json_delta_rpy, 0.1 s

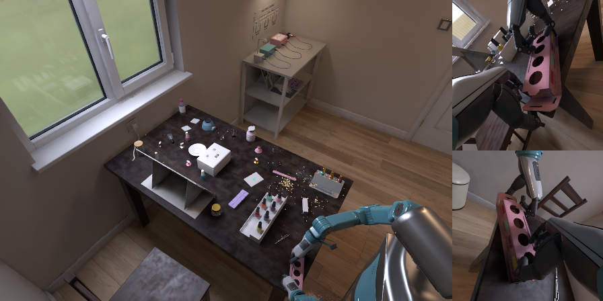R 382 -104 776, 0 1 -100, 57 82 1, 21, tips 16 21 106, 17 72 107, 6 43 74. L 386 43 751, 5 -4 -100, -72 70 -6, 22, tips 17 -21 106, 16 -73 108, 6 -44 74. Base. Camera 454 541 2058, 31 -64 -71, -90 -44 0

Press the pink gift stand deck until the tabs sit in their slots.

{"right": {"grip": 0.24}, "left": {"position": {"x": 0.5, "y": -2.2, "z": 1.6}, "rotation": {"roll": 0.2, "pitch": 0.4, "yaw": 0.5}}}
